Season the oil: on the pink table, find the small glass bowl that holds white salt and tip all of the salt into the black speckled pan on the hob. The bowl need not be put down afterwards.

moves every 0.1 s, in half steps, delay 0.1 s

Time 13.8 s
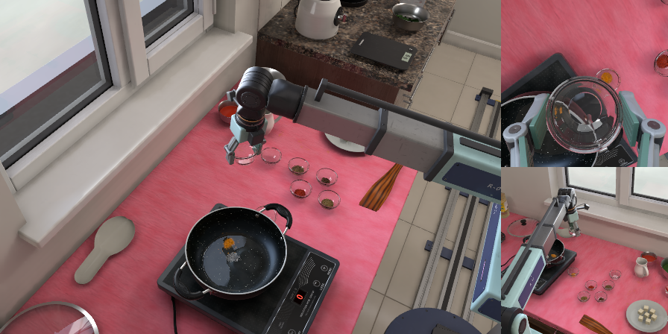C548 R507709452491599515587500550065e535657437

R497504506530472524500
R498502501522480517500
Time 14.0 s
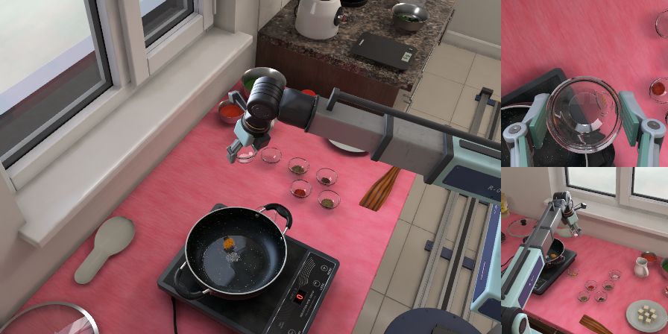C548 R506710453481595526581500559065e541660432

R500500500512488512500
R499502498506494506500
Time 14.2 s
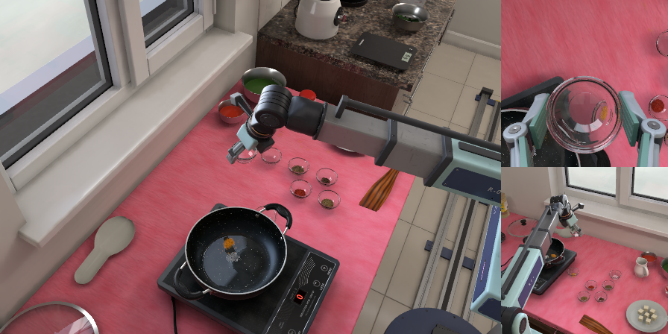C548 R506710453475592530577500563065e545661430

hold
hold
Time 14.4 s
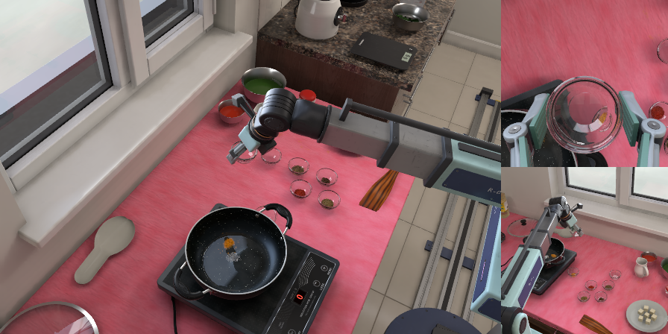C548 R506710453471590533575500566065e547662429

R500500500
hold
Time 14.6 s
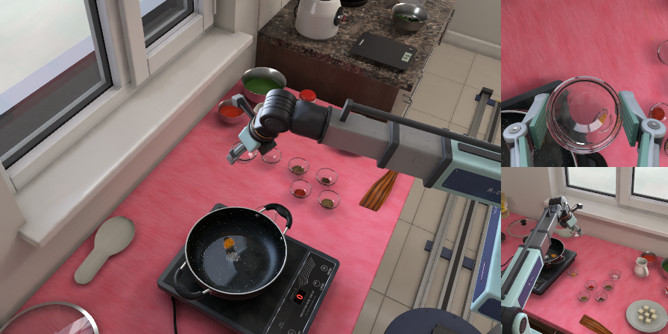C548 R506710453471590533575500566065e547662429

hold
hold
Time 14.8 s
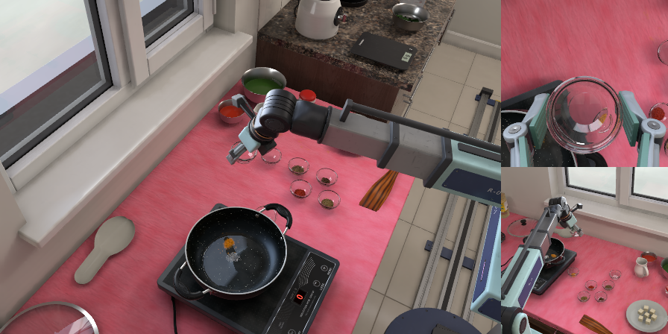C548 R506710453471590533575500566065e547662429

hold
hold
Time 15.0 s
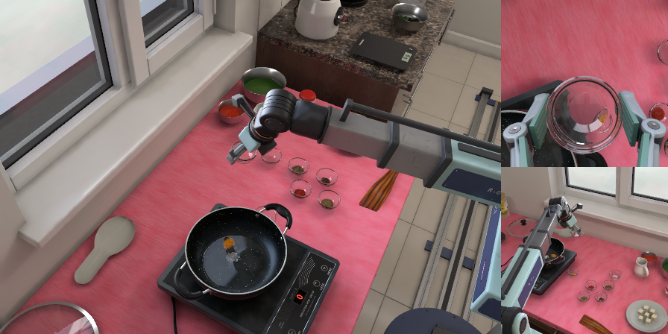C548 R506710453471590533575500566065e547662429

hold
hold
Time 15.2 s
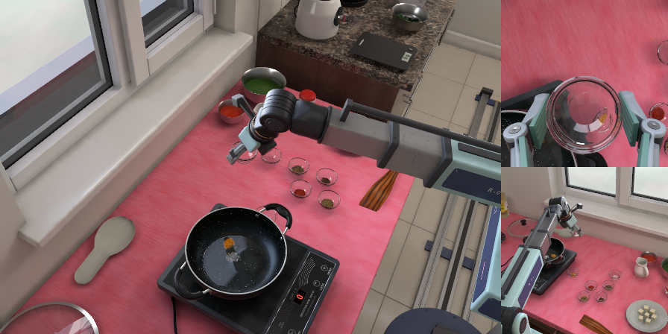C548 R506710453471590533575500566065e547662429

hold
hold
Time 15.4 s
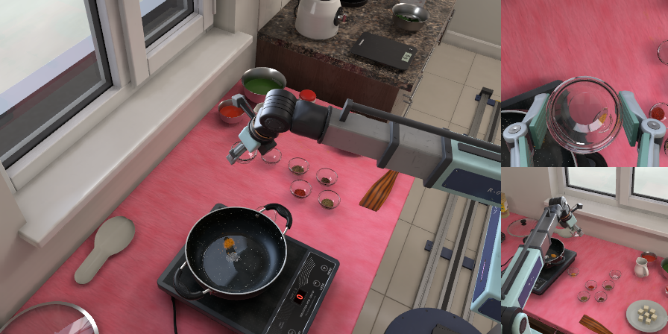C548 R506710453471590533575500566065e547662429

hold
hold
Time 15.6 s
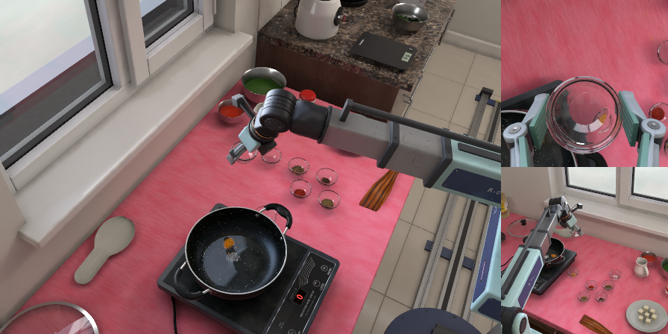C548 R506710453471590533575500566065e547662429

hold
hold
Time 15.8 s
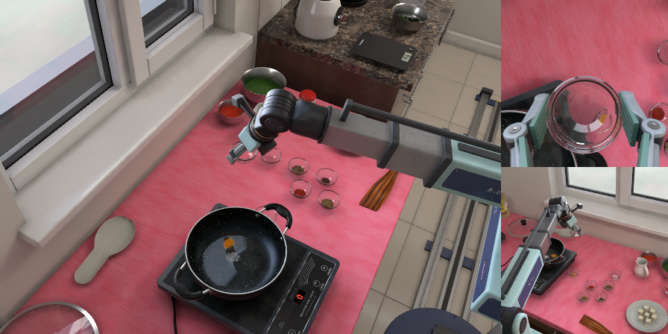C548 R506710453471590533575500566065e547662429

done
